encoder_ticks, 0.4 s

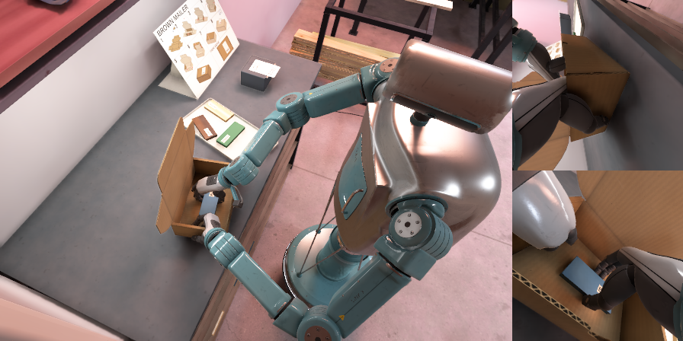R joints 68 -2 -77 71 22 -82 70, 561 48 18, 0 -5 -100, 100 -3 0, 48, tips 15 16 124, 21 78 125, 4 79 126. L joints 45 42 -49 94 65 -42 -69, 581 173 23, 66 3 -75, -3 100 2, 4, tips 15 -33 124, 22 -51 125, 4 -52 124. Torso joints 317. Base. Camera 397 540 957, 2 -56 -83, -99 -12 5
2820,2030,1175,2850,2302,1117,2850,48,15,16,124,21,78,125,4,79,126,2565,2520,1490,3121,2783,1569,1261,4,15,-33,124,22,-51,125,4,-52,124,317,0,0,2048

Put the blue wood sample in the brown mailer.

2825,2034,1182,2865,2305,1099,2852,66,16,7,124,21,89,125,4,85,126,2564,2520,1490,3122,2781,1569,1261,0,19,-59,113,19,-33,116,5,-46,122,317,0,0,2048
